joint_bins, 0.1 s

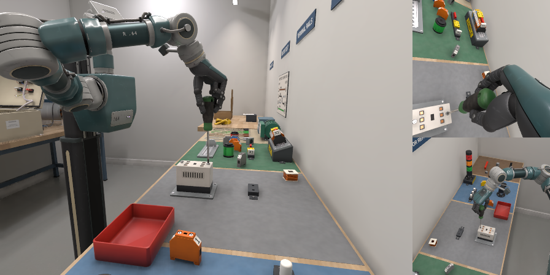R joints 115 56 -95 105 112 -65 -11, 513 -121 257, 3 -1 -100, 51 86 1, 24, tips 16 26 124, 23 67 125, 6 65 125, -11 43 56, -22 42 50. Torso joints 598. Base. Camera 713 -770 302, -30 94 -19, 95 30 0

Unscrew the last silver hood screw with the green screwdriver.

119 119 137 110 146 107 82 25 128 128 128 128 128 128 128 128 128 128 128 128 128 128 128 128 128 128 128
